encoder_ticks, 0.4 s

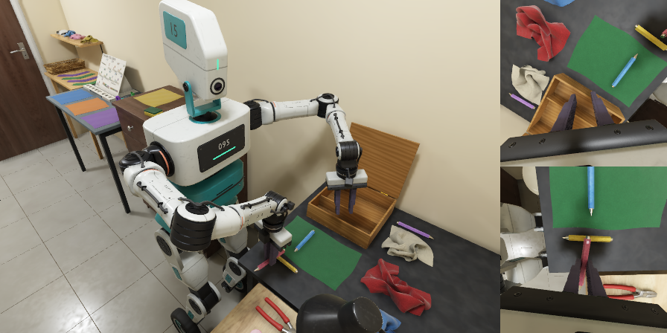R joints 97 13 -114 106 91 -67 13, 365 -19 62, -1 -1 -100, 98 -19 -1, 15. L joints 96 54 -99 106 84 -84 1, 476 279 148, 11 8 -99, -78 -62 -14, 36. Torso joints 368. Base. Camera 717 -525 883, -54 62 -58, 75 66 0
3148,2195,750,3254,3079,1287,2193,15,3139,2665,922,3258,3006,1087,2058,36,368,0,0,2048

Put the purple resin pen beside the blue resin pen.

3156,2192,742,3254,3087,1295,2191,10,3158,2680,886,3158,2979,1144,2142,39,367,0,0,2048
